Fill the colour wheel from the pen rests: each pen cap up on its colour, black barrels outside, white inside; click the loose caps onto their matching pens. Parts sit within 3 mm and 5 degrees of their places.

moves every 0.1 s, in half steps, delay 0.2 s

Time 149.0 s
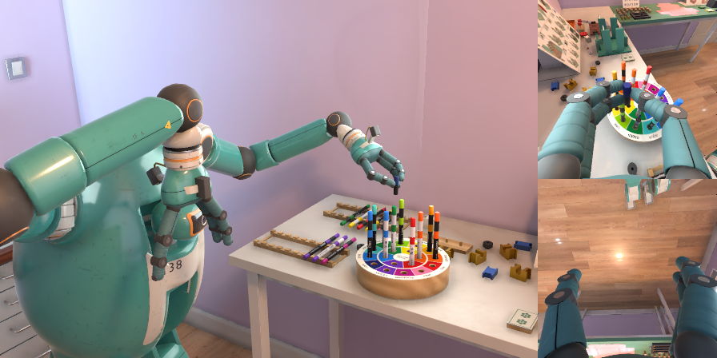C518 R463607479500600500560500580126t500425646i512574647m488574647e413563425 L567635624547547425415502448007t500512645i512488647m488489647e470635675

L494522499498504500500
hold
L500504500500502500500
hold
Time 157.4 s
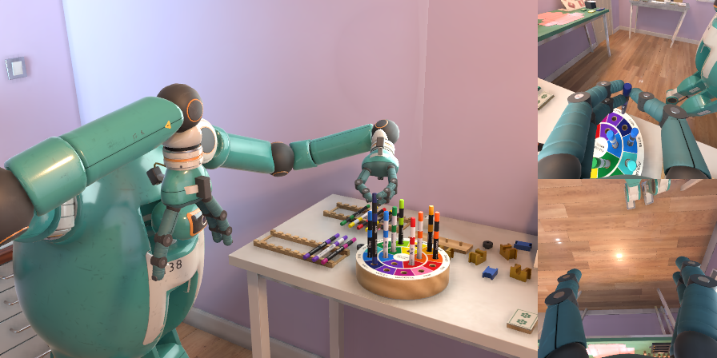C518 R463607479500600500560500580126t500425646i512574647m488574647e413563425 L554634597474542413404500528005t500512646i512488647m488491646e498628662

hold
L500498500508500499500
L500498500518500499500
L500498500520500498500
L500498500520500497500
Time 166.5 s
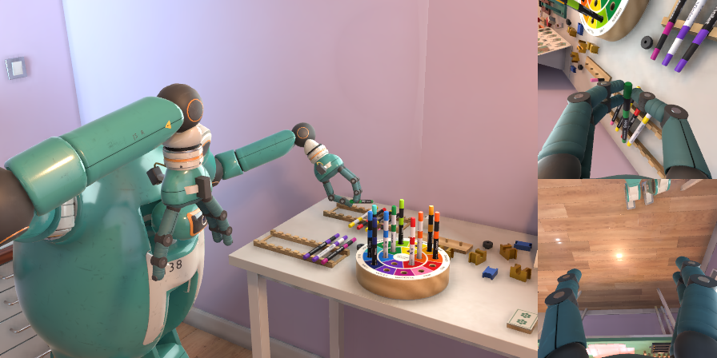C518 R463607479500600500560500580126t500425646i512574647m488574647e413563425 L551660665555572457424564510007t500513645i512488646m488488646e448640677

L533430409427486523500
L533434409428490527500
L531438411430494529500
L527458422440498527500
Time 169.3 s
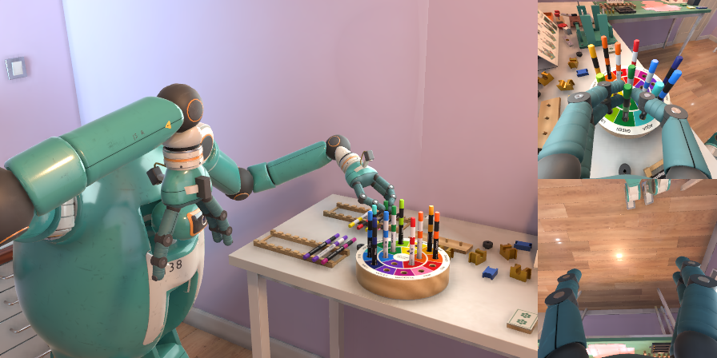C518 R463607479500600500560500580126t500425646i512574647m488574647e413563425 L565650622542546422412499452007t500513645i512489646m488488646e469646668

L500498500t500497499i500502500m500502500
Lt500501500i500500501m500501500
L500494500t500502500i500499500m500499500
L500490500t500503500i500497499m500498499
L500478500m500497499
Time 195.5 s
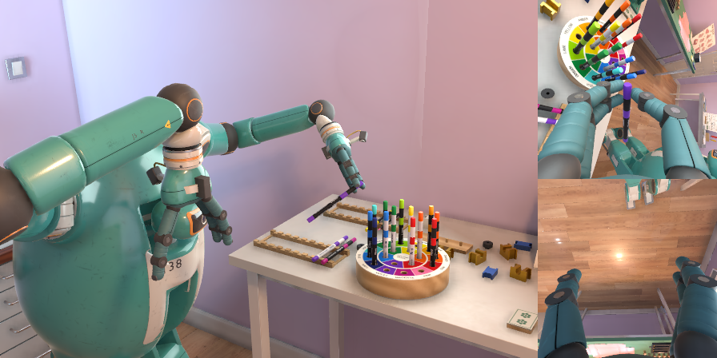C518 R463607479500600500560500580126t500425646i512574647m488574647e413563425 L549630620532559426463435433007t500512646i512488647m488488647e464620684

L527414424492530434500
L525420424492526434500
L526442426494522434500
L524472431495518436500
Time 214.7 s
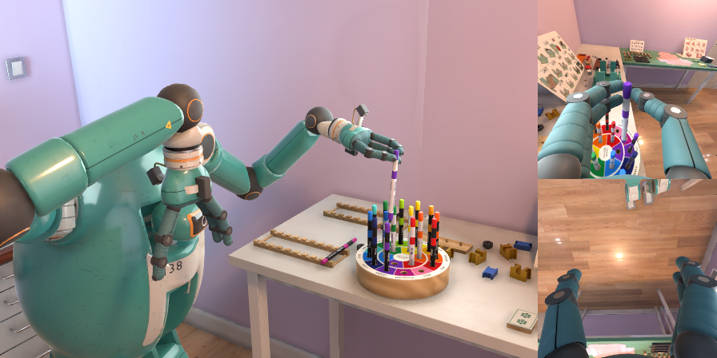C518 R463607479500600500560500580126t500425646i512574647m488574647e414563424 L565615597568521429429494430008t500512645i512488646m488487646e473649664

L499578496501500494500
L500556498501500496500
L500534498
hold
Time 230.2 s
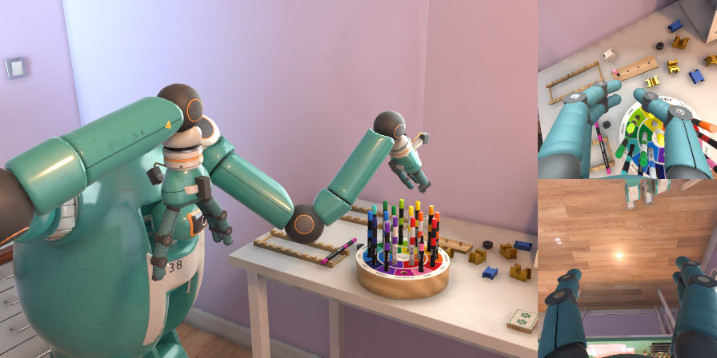C518 R463606479500600500560500580126t500425646i512574647m488574647e413563425 L587640634541584537541519411016t500517645i512484647m488484646e514641587

L495564576470548481500
L496562560478546467500
L496562545484540458500e457554546
L496562535491532451500e444562530
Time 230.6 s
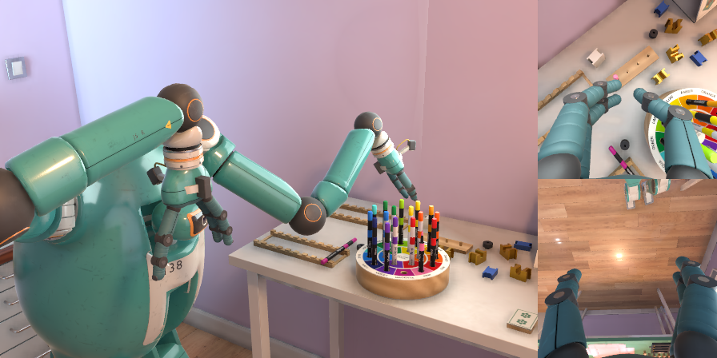C518 R463607479500600500560500580126t500425646i512574647m488574647e414563425 L587655651557582502509497400016t500517645i512484647m488484646e512646601

L497560527497524446500
L497550517501516449500
L498540511505508459500
L499530506505504469500
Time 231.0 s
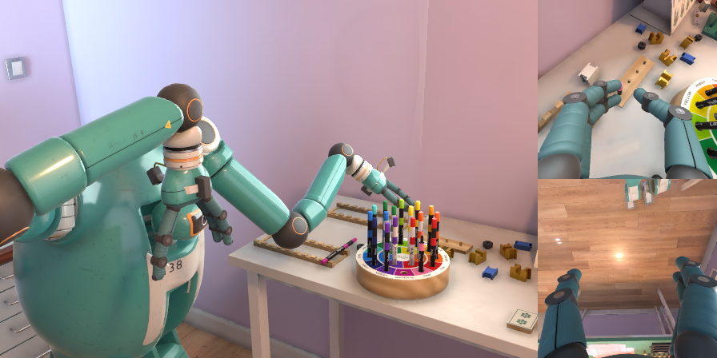C518 R463607479500600500560500580126t500425646i512574647m488574647e414563425 L587667657581556486487495401016t500517645i512484647m488484646e501658605

L499522504504502479500
L498510502502500489500
hold
hold
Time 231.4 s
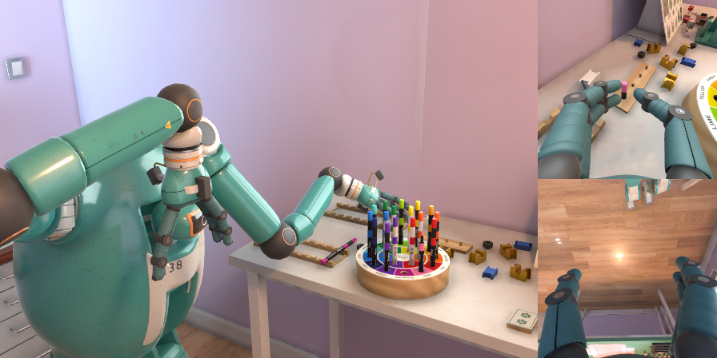C518 R463607479500600500560500580126t500425646i512574647m488574647e414563425 L587671658590542486485500401016t500517645i512484647m488484646e495662604

hold
L511508502
L519514505
L521522502
L516526499
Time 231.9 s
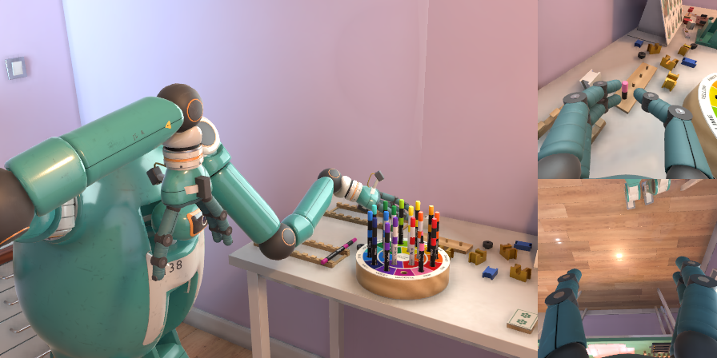C518 R463607479500600500560500580126t500425646i512574647m488574647e414563425 L588672658589542486485500401016t500517645i512484647m488484646e496662605

L514524498
L516518497
L518512497
L516508497
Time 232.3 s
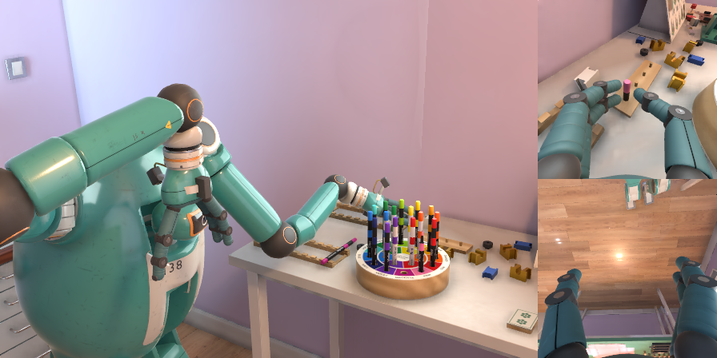C518 R463607479500600500560500580126t500425646i512574647m488574647e414563425 L592677658590542486485500401016t500517645i512484647m488484646e496662606

L512506498
L508504501
L506502501
hold
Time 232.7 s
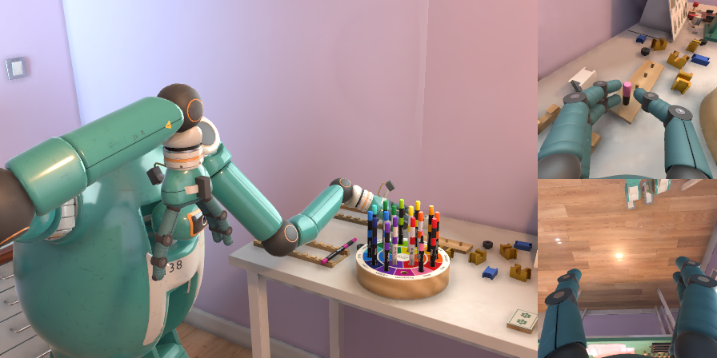C518 R463607479500600500560500580126t500425646i512574647m488574647e414563425 L594679658589542486485500401016t500517645i512484647m488484646e497661606

L500500500
hold
Lt500496500i500504500m500504500
Li500505500m500505500
Lt500496500i500505500
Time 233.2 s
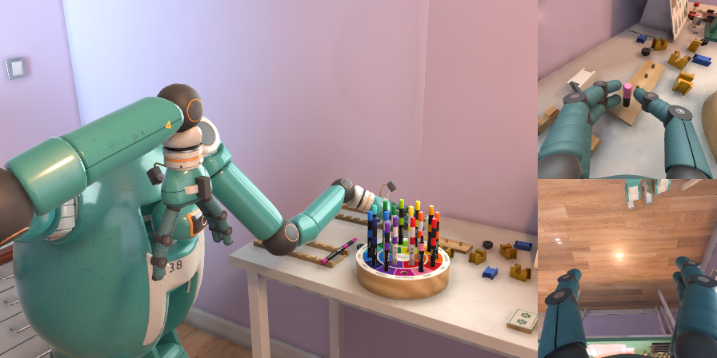C518 R463607479500600500560500580126t500425646i512574647m488574647e414563425 L595679658590542486485500401015t500516645i512485647m488485646e498661607

Lt500496500i500505500m500505500
Lt500501500i500503500m500505500
Lt500498499i500502499m500501499
Lt500495498i500503498m500502498
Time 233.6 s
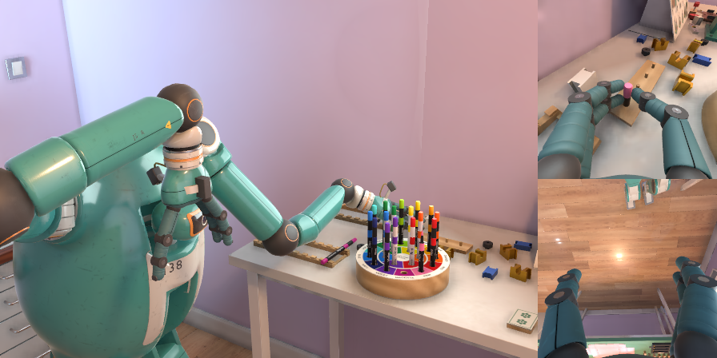C518 R463607479500600500560500580126t500425646i512574647m488574647e414563425 L595679658590542486485500401008t500514646i512489647m488489647e498661607

hold
Li500503499m500503499
L500496500
L500494500
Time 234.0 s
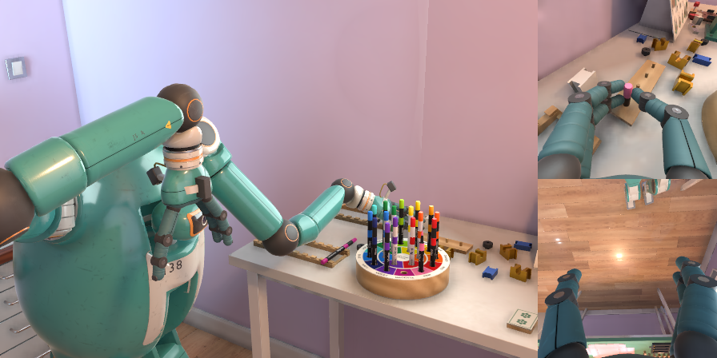C518 R463607479500600500560500580126t500425646i512574647m488574647e414563425 L595679658589542486485500401007t500513645i512489647m488489646e498661607

L500488500
L500484500
L500478500
L500474500
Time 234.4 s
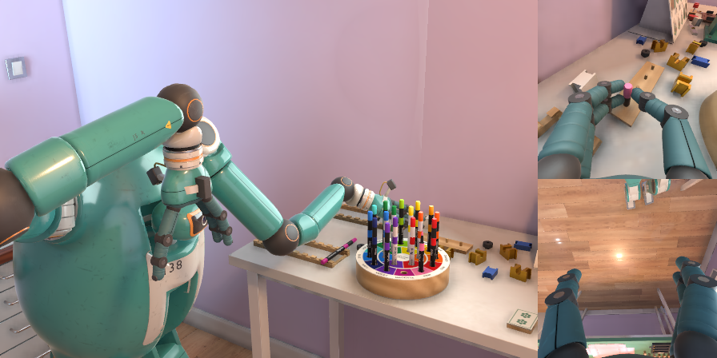C518 R463607479500600500560500580126t500425646i512574647m488574647e414563425 L595677658590542486485500401007t500513645i512489647m488489646e498661606

L500480500
hold
hold
hold
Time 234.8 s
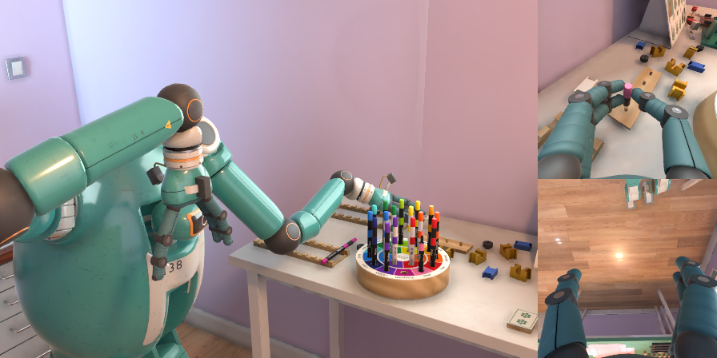C518 R463607479500600500560500580126t500425646i512574647m488574647e414563425 L595673658589543486485500401007t500513645i512489647m488489646e499660606

L501486496500500502500
L502470487499500506500e516488487
L505450471496500513500e527478479
L506436454496500521500e532470474
L507416438495496529500e543456468
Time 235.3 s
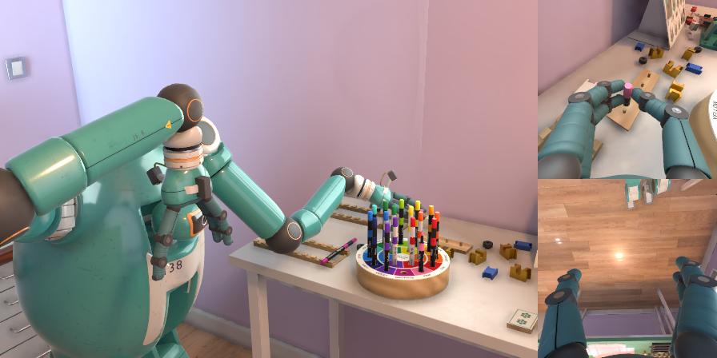C518 R463607479500600500560500580126t500425646i512574647m488574647e414563424 L595669656588545486485499401007t500513645i512489647m488489646e502657604

L505404424494494538500e552442462
L501400414497490541500
L498404409501484542500
L492414408505476542500
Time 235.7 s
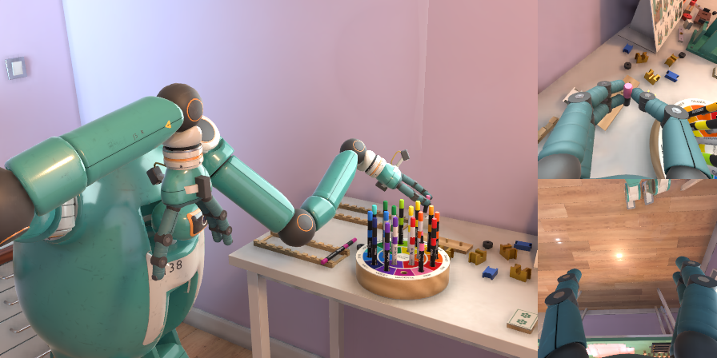C518 R463607479500600500560500580126t500425646i512574647m488574647e414563425 L596651641576564487490492401007t500513645i512489647m488489646e512646596

L488428409511470537500
L483458405519460527500
L480484400525452518500e473488407
L478498400529446503500e451504395
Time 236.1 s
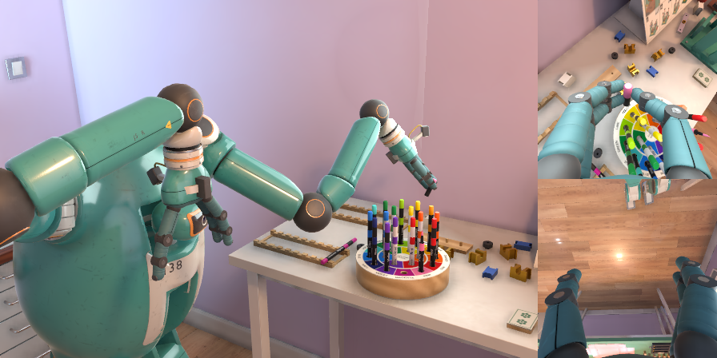C518 R463607479500600499560500580126t500425646i512574647m488574647e414563425 L593634622556582505512498401007t500513645i512489647m488489646e516635582

L477498403532444486500
L471502408529446470500
L468502412525450457500
L463506419520458450500e422554473
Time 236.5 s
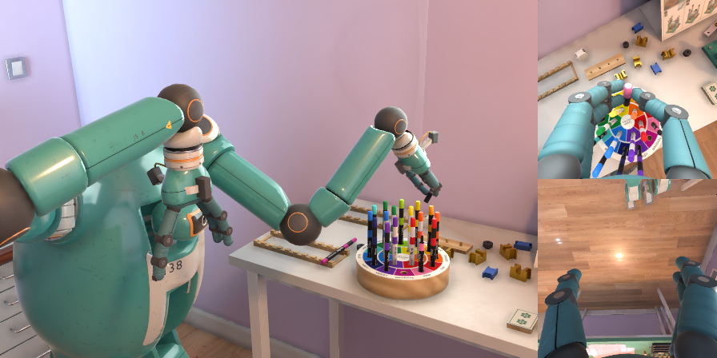C518 R463607479500600500560500580126t500425646i512574647m488574647e414563425 L588633601549576543550516415007t500513645i512489647m488489646e503639563

L463510427516466451500e431550490
L473516452508478464500e453536498
L485520474502488479500e475524506
L494524489502494489500
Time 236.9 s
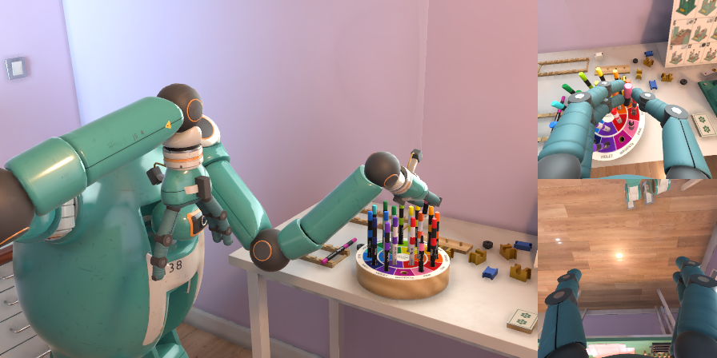C518 R463607479500600500560500580126t500425646i512574647m488574647e414563425 L580633585555550567575504434007t500513645i512489647m488489646e488649559

L497522494
L498514498500498498500
L498506500
hold
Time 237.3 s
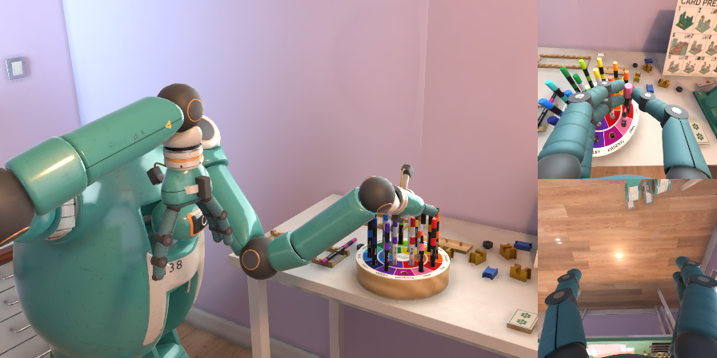C518 R463607479500600500560500580126t500425646i512574647m488574647e414563425 L579638583556545569578499437007t500513645i512489647m488489646e486652560

hold
L500508500
L500516502500500502500
L500524502
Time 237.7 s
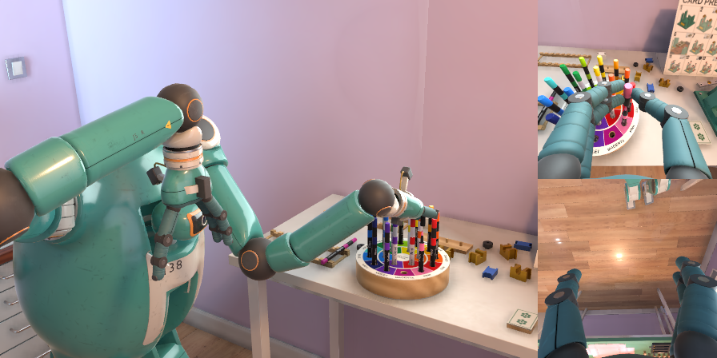C518 R463607479500600500560500580126t500425646i512574647m488574647e414563425 L579639583556545570578498438007t500513645i512489647m488489646e486652560

L500526500
L500528500
L500528500
L500524500e496512511
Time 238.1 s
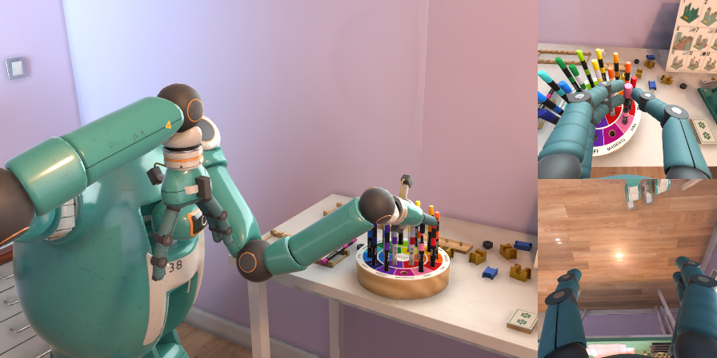C518 R463607479500600500560500580126t500425646i512574647m488574647e414563425 L579643583556545570578499438007t500513645i512489647m488489646e484653561

L500518500e498512514
L500510500e500506510
hold
hold
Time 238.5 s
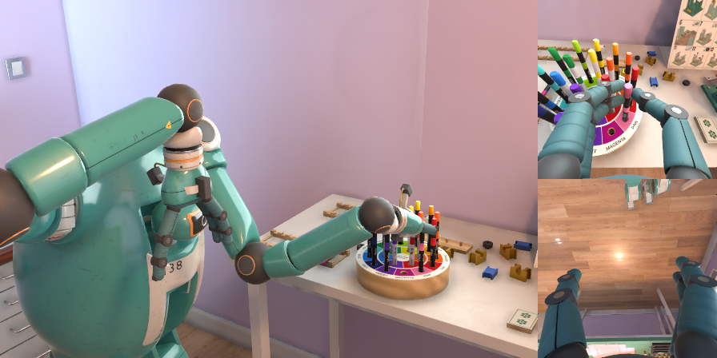C518 R463606479500600500560500580126t500425646i512574647m488574647e414563425 L579648583556545570578499438007t500513645i512489647m488489646e483656563

hold
L502502502t500491496i500507497m500506498
L503504504t500485493i500512495m500510496
L503506504t500482492i500514494m500513495
L503508504t500483492i500514494
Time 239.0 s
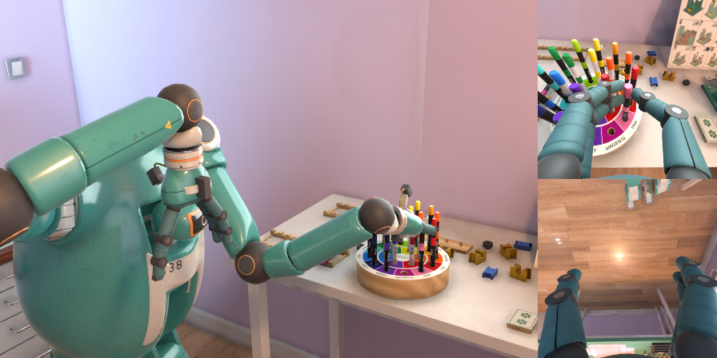C518 R463607479500600500560500580126t500425646i512574647m488574647e414563425 L579648583556545570578499438006t500512645i512489646m488489646e484656564

L503514504
L503522504m500513494
L503524504
L503524504
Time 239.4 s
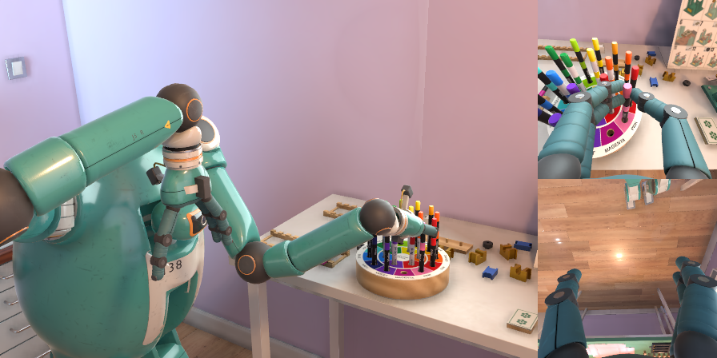C518 R463607479500600500560500580126t500425646i512574647m488574647e413563425 L580649583556545570578499438005t500511645i512489646m488490646e483656564

hold
L501520504
L501510504
L500500502
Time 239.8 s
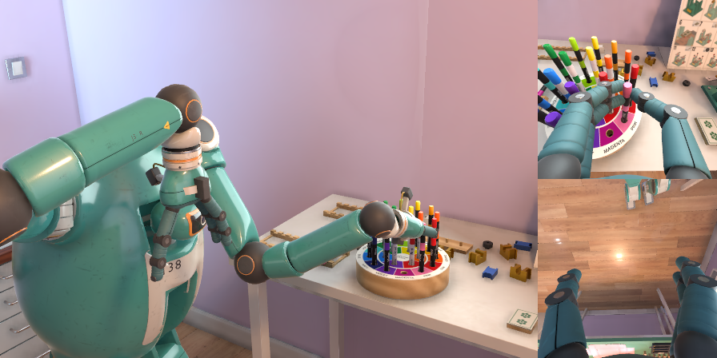C518 R463607479500600500560500580126t500425646i512574647m488574647e414563425 L580650583557544570578499438004t500511645i512490646m488490645e483656564

L500486500
L497474496
L497476496
hold
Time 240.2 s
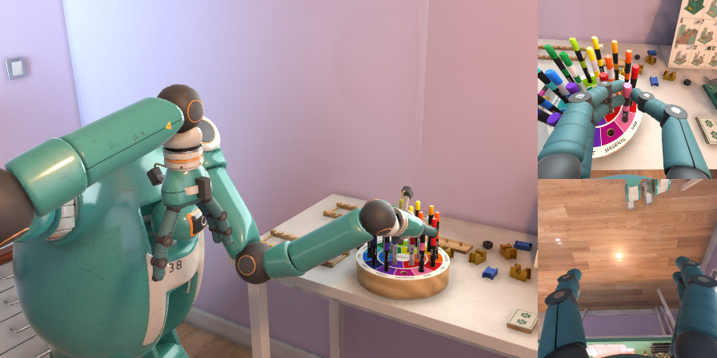C518 R463607479500600500560500580126t500425646i512574647m488574647e414563425 L579648583556546570578500438004t500511645i512489646m488490645e484655563

hold
hold
hold
L498510500
L498518500
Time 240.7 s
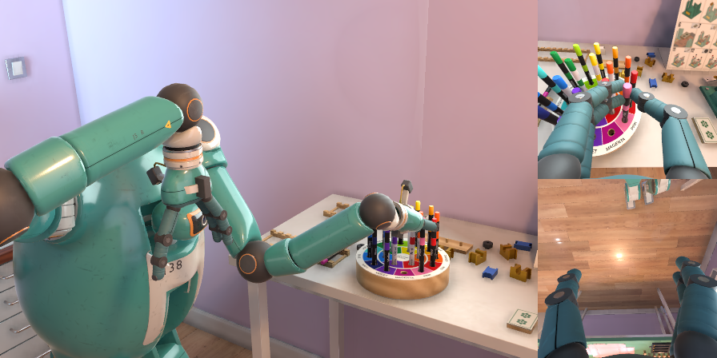C518 R463606479500600500560500580126t500425646i512574647m488574647e414563425 L579646583556545570578499438004t500511645i512489646m488490645e484655563

L500518500
L502512500
L500506500
hold
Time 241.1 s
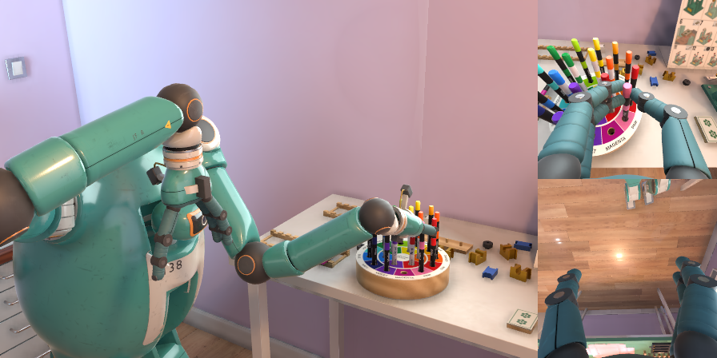C518 R463607479500600500560500580126t500425646i512574647m488574647e414563425 L579649583556545570578499438004t500511645i512489646m488490645e483656564

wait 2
L500500500t500492497i500507498m500507498
L500498500t500501500i500501500m500501500
L500494500t500501500i500499500m500499500
L500490500t500502500i500497500m500497500
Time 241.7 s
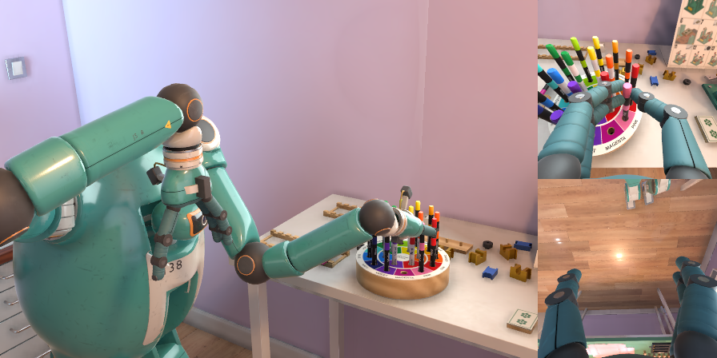C518 R463607479500600500560500580126t500425646i512574647m488574647e414563425 L579649583556545570578499438006t500512645i512489647m488489646e483656564

L500480500t500502499i500497499
L500468500
L502450502500500498500t500501500i500498500m500499500
L509436506501502496500t500501500i500498500m500498500
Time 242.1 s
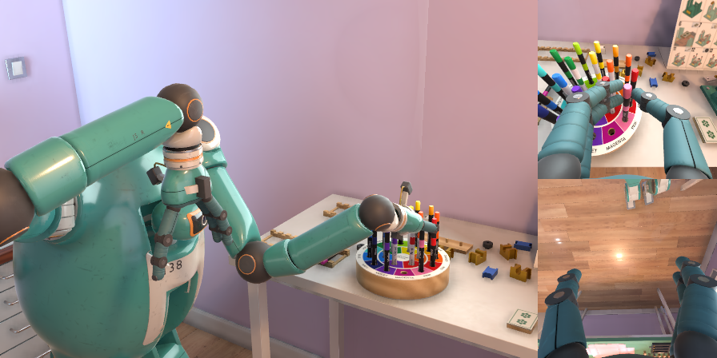C518 R463607479500600500560500580126t500425646i512574647m488574647e414563425 L579645583556545570578499438011t500515644i512486646m488487646e485655563

L524430522502504486500t500502501
L541432537502506475500
L554426551502508465500m500499500
L557418559505510459500
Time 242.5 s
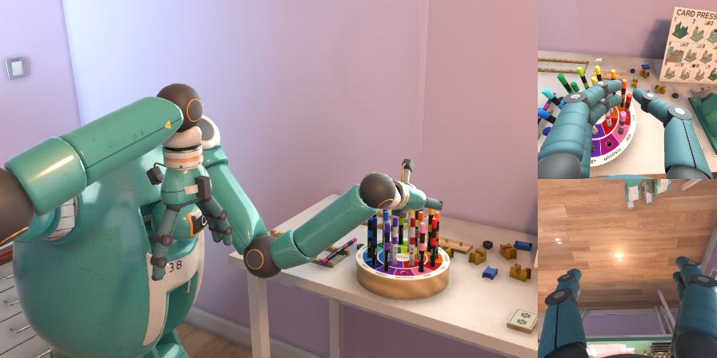C518 R463607479500600500560500580126t500425646i512574647m488574647e414563425 L584630587562539568576492436015t500517645i512484646m488485646e490652564

L553410560506514454500
L547406557508518452500
L536400555510520454500e526512566
L527396552512522455500e527510572
